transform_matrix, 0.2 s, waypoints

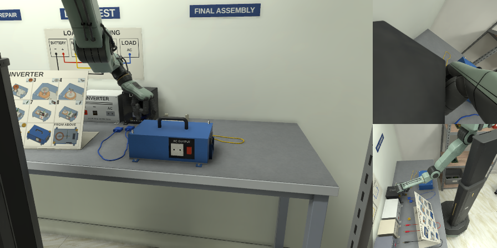R 280 547 46, 0 0 -100, 82 -57 0, 33, tips 19 30 149, 31 82 150, 8 82 150, -14 48 80. Base. Camera 170 -611 381, 24 92 -30, 97 -25 0
matrix: 0.573 0.820 0.001 0.280 0.820 -0.573 0.000 0.547 0.001 0.001 -1.000 0.046; gripper: 0.033; thumb: 0.019 0.030 0.149; index: 0.031 0.082 0.150; middle: 0.008 0.082 0.150; ring: -0.014 0.048 0.080
base: 0.000 0.000 0.000

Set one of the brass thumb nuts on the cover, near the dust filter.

matrix: 0.572 0.820 0.001 0.280 0.820 -0.572 0.000 0.547 0.001 0.001 -1.000 0.044; thumb: 0.020 0.031 0.148; index: 0.031 0.082 0.149
